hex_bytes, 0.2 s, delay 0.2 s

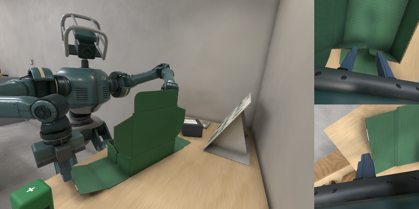R -246 311 363, 6 100 6, 69 -9 72, 0. L 41 280 643, -13 98 -13, -71 0 70, 44. Base. Camera 360, 1 22 97, 100 -6 0

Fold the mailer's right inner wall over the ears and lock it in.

8017E288E800800800FF1800800800800800800988800800800
